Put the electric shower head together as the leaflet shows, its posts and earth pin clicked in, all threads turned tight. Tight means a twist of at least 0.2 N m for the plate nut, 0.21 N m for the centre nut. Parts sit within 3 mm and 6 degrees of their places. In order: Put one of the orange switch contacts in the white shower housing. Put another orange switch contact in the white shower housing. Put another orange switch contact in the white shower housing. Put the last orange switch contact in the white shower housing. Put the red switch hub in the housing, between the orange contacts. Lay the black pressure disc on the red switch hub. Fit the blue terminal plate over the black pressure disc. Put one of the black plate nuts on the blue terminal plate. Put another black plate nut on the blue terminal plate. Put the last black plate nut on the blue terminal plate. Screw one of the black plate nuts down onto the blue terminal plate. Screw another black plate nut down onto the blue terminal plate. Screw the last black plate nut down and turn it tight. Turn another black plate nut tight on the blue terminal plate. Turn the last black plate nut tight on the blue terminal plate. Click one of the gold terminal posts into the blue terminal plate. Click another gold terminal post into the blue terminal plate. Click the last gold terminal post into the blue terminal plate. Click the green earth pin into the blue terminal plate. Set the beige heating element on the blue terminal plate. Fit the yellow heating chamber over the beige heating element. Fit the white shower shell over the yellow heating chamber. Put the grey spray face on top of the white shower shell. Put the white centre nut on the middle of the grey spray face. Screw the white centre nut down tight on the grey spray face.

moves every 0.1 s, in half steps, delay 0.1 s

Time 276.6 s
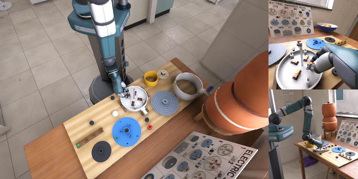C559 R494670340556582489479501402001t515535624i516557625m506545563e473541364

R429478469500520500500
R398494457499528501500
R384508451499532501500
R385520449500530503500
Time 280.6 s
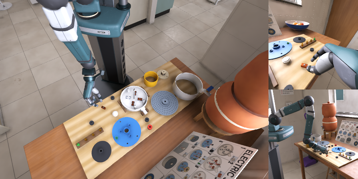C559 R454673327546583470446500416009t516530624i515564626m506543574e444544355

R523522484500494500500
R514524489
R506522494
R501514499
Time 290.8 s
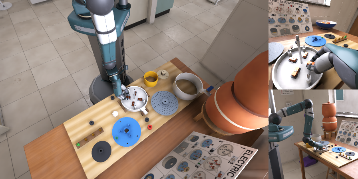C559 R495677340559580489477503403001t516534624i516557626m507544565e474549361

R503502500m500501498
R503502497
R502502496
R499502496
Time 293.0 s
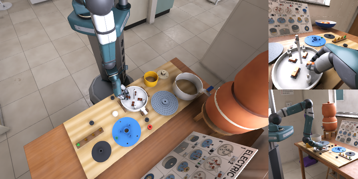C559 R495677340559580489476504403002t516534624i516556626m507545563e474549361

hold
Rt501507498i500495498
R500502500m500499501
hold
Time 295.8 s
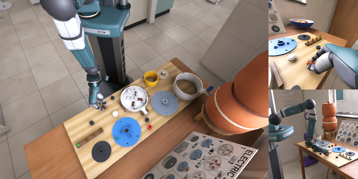C559 R458679324548583472449500414001t517534624i516556625m506544565e446550353

Rt498506498i501494498
Rt498505499i500495499
Rt499502500i500499500
Rt500499500i500502500
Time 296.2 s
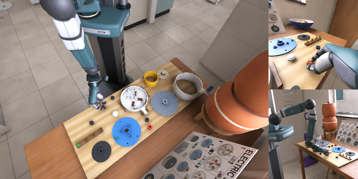C559 R458679323548583471449500414002t518533624i516555625m506544564e446550353

Rt500497500i500504500
Rt499496500i499505500
hold
hold
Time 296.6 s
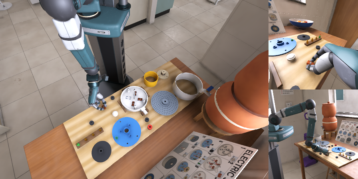C559 R458679324547583471449500414004t519531624i517557624m506544564e446550353

Rt498497500i499505501
Rt498496500
Ri499506501
Rt498496501i499506502
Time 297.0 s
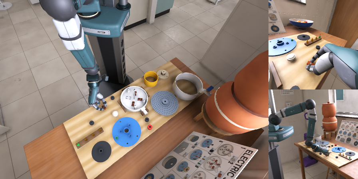C559 R458679324547583471449500414006t518530623i516558624m506544564e446550353

Ri499506502
Ri499506502
R499502501t497495501i498511502m500500502
R490482507500502500500t496494501i498513502m500501504
R478464515501504501500t495495500i498513501m500500504
R474460519501506501500t498501500i499503500m500501504
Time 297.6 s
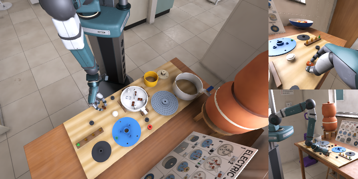C559 R456677324547583471448500415017t515524625i515569626m506545567e445546354

R474470519501506501500t500504500i500496500m500498505
R483484511t501504500
Rm500499504
R500500500
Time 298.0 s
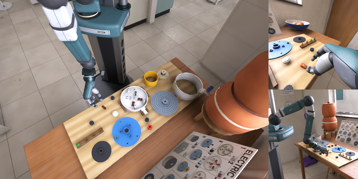C559 R452671328545584470445500417012t515527625i515567626m506543572e442542356

Ri500499499
hold
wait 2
R513508493500496500500
R524514485500494500500
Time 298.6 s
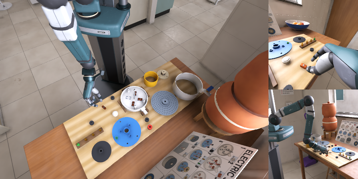C559 R452672327545584470445500416011t515528625i515566625m506543574e443542356

R527520482500494500500
R524522485500494500500
R519524491
R510524496500498500500
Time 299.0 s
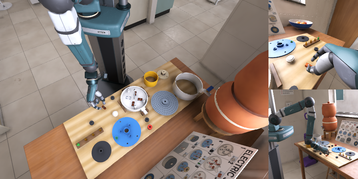C559 R458676324547584473449500414011t515528625i515566625m506543574e446547354

hold
R500504500
hold
hold
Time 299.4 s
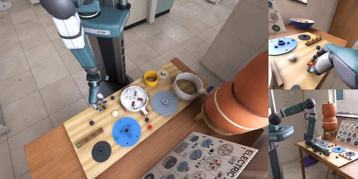C559 R458679324547584473450500414011t515528625i515566625m506543574e447549354

Rt500505500i500496500
hold
Rt500505500i500496500
Rt500505500i500495500
Rt500505500
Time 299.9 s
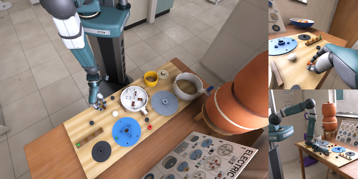C559 R458679324547584473450500414003t515534625i515561625m506543574e447549354

Rt500505500i501495500
Rt500502499i500498499
Rt500506498i501494498m500500499
Rt501510496i502491496m500500497
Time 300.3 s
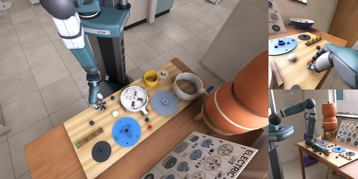C559 R458679324547584473450500414001t515535625i516559625m506543574e447549354

Ri501490497
R506488503500498500500t501510497i501490497m500500497
R517468506500496500500m500500497
R542454518499488501500m500500497
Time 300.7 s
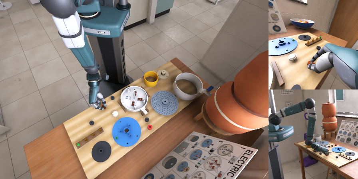C559 R460676324547584474451500413000t515536624i516558625m506544570e448546355

R574450531499478501500m500500497
R598462542499472501500
R611482546500468500500t502510497m500500497
R608502544501468501500
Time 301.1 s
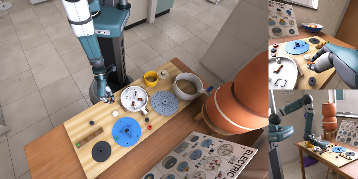C559 R478668333550584482468499405000t515536624i516558625m506544567e460538361

R595512539501472501500m500500497
R576516533500478500500
R553514524499484499500m500501498
R532508513
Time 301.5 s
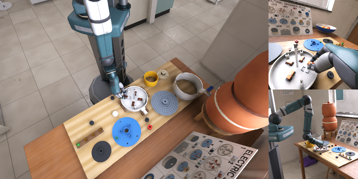C559 R493671340552585490484499401000t515536624i516558625m507544564e472541364

R514504506500496500500
hold
hold
hold
hold
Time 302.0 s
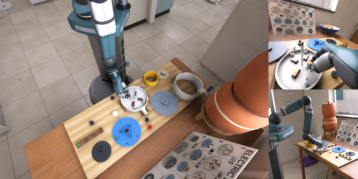C559 R495671340552585491486499401000t515536624i516558625m507545564e474541364

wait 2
R500516500502504496500
R503530500503506494500
R503528500
R500518500501502499500
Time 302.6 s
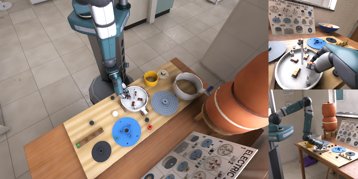C559 R496675340554584491483500401000t515536624i516558625m507545564e475546363

hold
hold
hold
R499502499
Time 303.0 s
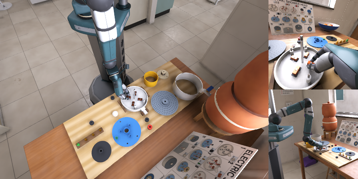C559 R496676340554583491483501401000t516536624i516558625m507545564e475547362

Rt501509497i501492497m500500499
R501502499
R503502500t501508498i501493498
R501502501
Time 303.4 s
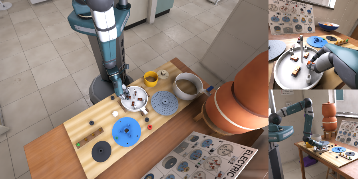C559 R496676340554583491483501401001t516536624i516558625m507545563e475547362

R498502504
R496502501
R496500498t500506498i501493498
R499500496t500505498i501494498
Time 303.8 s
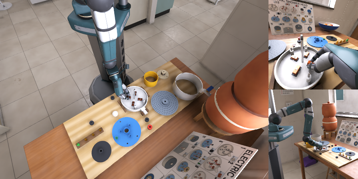C559 R495677341554584491483501402001t516536624i516559625m507545563e475547362

R500500494t501504499i501495499m500500502
R503500497t501504499i501496499m500499503
R501500501
Rm500500502
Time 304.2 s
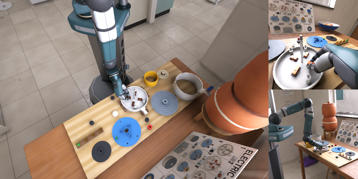C559 R495677340554584491483501402001t515535624i516559626m507544565e475547362

hold
hold
Rt500502499i500498499
Rt500501500i500500501m500500499
Rt500498500i500502500
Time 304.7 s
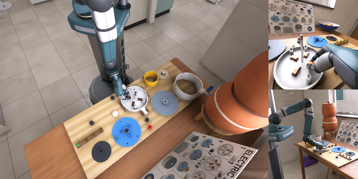C559 R495677340554584491483501402001t515535624i516559626m507544566e475547362

Rt500496500i500504500
Rt500496500
Rt500497500m500500502
Rm500499505
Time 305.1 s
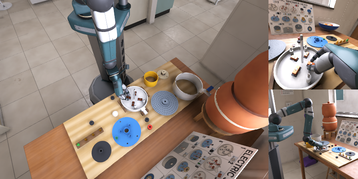C559 R495677340554584491483501402007t515532624i516563626m507544565e475547362

hold
Ri499500499m500500505
Rm500499503
Rm500500502
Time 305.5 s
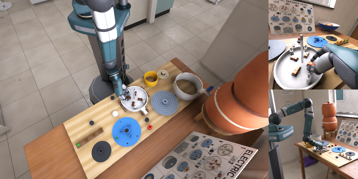C559 R495677340554584491483501402007t515531624i515564625m507543571e475547362

Rm499500502
hold
R499486499
R494464494500502500500
R502448473499504499500
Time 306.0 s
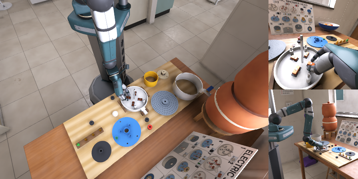C559 R495675340554584491483501402007t515531624i515564625m506543574e474544363

R521442441
R539454410499502499500
R545472394500502497500
R546490387500504497500
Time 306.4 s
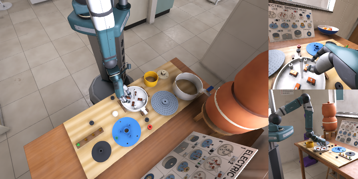C559 R501665326555583489481500402007t515531624i515564625m506543574e471535366

R547498384499504496500
R545504394
R540508409
R533512433499500499500i500499500
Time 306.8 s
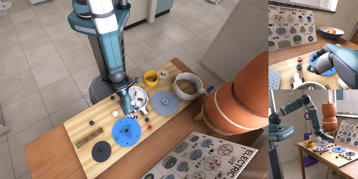C559 R511664303557581488479501402007t515531624i515564625m506543574e472541364

R524518461
R513516482
R504508493
hold
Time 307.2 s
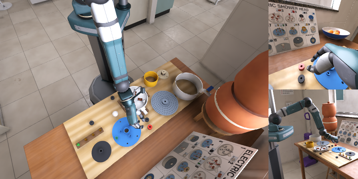C559 R516667296557581488479501402007t515531624i515563625m506543574e474546362

hold
hold
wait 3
R513508499499498499500t500491500i500508500
R524518496500496500500
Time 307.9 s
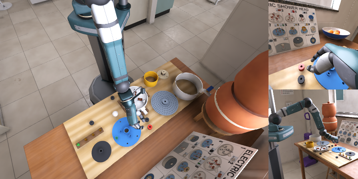C559 R516668296557581488479500402008t515530624i515564625m506543574e474547362

R531522495500496500500i500507500
R530522494500496500500
R530522494500496500500
R527526496500496500500
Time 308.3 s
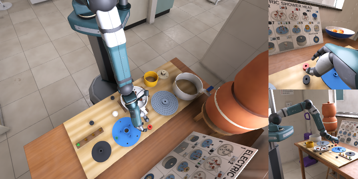C559 R522672295558581490482500402020t515522624i515572625m506543574e477553362

R520526498
R510526499
R503516500
R500506500
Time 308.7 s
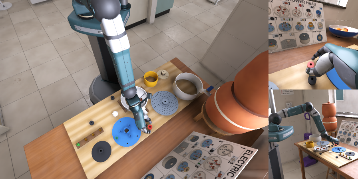C559 R526678294558581491484501401020t515522624i515572625m506543574e479558361

hold
hold
Rt501506500i500496500
hold
Rt500505500
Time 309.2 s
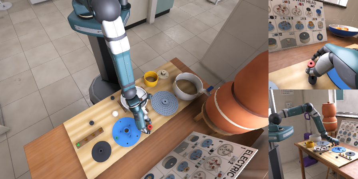C559 R526678294558581491484500401017t515525624i516570625m506543574e479558361

Rt500504500i500496500
Rt500504500i500496500
Rt500504500i500496500
Rt499500500i499500500
Rt500505498i500494498m500500499
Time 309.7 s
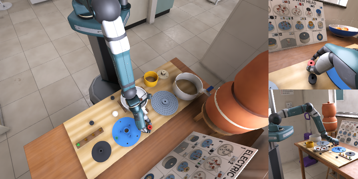C559 R526678294558581491484500401010t515530625i515567626m506543574e479558361

Rt501511497i501488497m500500497
Rt501515495i502485495
R499486501i502486496m500500497
R496462507t501515496i502486496m500500497
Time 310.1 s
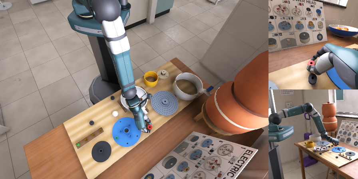C559 R526677294558581491484500401008t515531624i515564625m506543571e479557361

R491432520m500500497
R485406534499498501500m500500497
R479392545
R475390555m500500497
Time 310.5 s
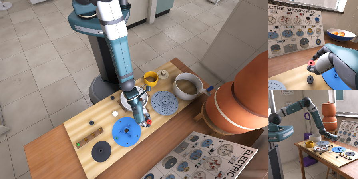C559 R523659300558581490484499401008t515531624i515565625m506543567e476539367

R470404567
R464422584m500500497
R457448599
R454476608503498500500
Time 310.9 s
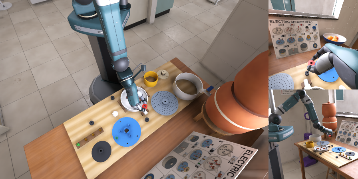C559 R514643317558581490485499401008t515531624i515565625m506543564e470520377

R455498604m500501499
R461510592
R471516571500498500500
R482518548
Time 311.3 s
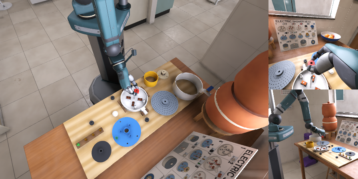C559 R506643335558581491485500401008t515531624i515565625m506544563e469516381

R491514528
hold
R500502503
hold
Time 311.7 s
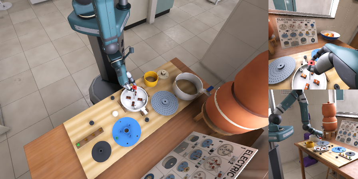C559 R504645339558581492486500401008t515531624i515565625m506544563e470517380

hold
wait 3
R501508501
R503516503
R503518503
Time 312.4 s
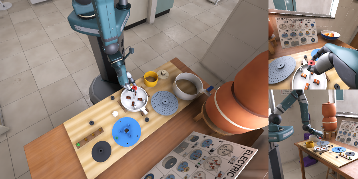C559 R505647339558581492486500401008t515531624i515565625m506544563e471519379

R501512501500500500500
R499506501
hold
hold
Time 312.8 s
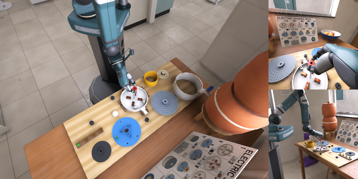C559 R505649339558581492486500401008t515531624i515565625m506544563e472520378

R500500500
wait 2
R500522500
R500544500
R500558500
R500562500
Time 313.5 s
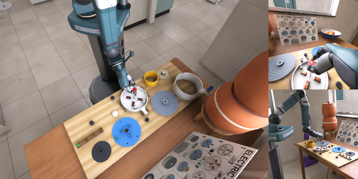C559 R505655339558581492486500401008t515531624i515565625m506544563e475528373

R500564500
R499562499
R499556499
R499548499
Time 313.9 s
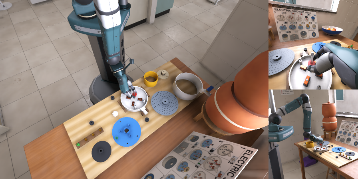C559 R505668339558581492486500401008t515531624i515565625m506544563e478541367

R499536501
R499524501
hold
R499502499
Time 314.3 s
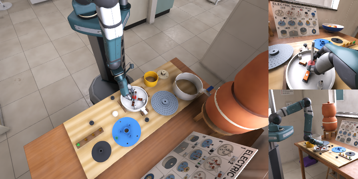C559 R505675339559581492486500401008t515531624i515565625m506544563e479547365

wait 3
Rt501507498i501493498
Rt500499500i500499500
Rt500498500i500502500
Rt500496500i500504500
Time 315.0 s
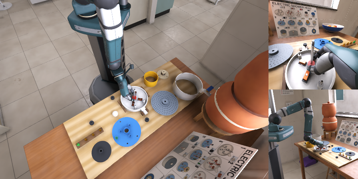C559 R505675339558581492486500401010t514529624i515566625m506544563e479546365

Ri500504500
Rt500497500
Rt500496500i500501500m500500501
Rt500496500
Rt500496500
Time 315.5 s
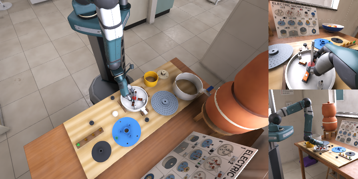C559 R505675339558581492486500401015t515526624i515569625m506544564e479546365

Rt500496500
Rt500495501
hold
Rt499495501
hold
Rt499495501
R491490503t499493501i500501500m500499504
R477470505500504500500i500502500m500500506
R458460482500510503500m500500506
